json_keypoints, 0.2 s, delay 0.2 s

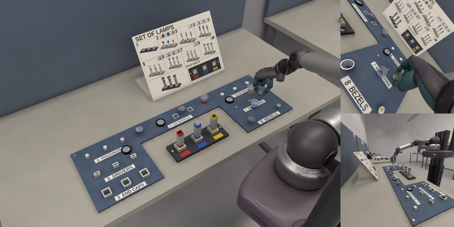R 440 -389 62, 0 0 -100, 97 22 0, 5, tips 15 32 124, 16 61 126, 6 44 67, -10 40 59, -21 40 54. Camera -89 574 962, 55 -46 -70, -67 -75 -3
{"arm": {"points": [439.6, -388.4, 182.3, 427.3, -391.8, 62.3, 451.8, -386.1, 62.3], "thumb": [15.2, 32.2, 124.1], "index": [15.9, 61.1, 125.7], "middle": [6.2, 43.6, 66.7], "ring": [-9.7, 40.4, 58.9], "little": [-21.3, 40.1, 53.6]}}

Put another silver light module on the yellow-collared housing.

{"arm": {"points": [445.1, -294.4, 227.7, 435.4, -294.5, 107.7, 455.3, -294.9, 107.7], "thumb": [16.8, 43.6, 121.0], "index": [17.4, 49.9, 122.3], "middle": [6.2, 44.7, 63.0], "ring": [-9.8, 41.2, 56.8], "little": [-21.6, 41.9, 51.3]}}
